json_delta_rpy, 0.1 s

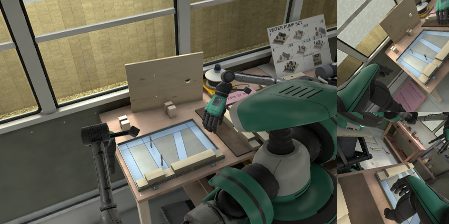R 441 -158 78, 1 2 -100, -26 97 2, 48, tips 15 16 124, 21 78 126, 4 78 125, -13 79 122, -27 81 109. L 467 341 227, 0 1 -100, -85 53 0, 96, tips 15 12 123, 21 -106 124, 4 -106 125, -13 -107 122, -28 -104 102. Base. Camera -221 646 950, 62 -50 -60, -66 -75 -6

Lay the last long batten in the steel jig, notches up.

{"right": {"position": {"x": 3.2, "y": -25.6, "z": 0.0}, "rotation": {"roll": 0.1, "pitch": -0.2, "yaw": -6.6}}}
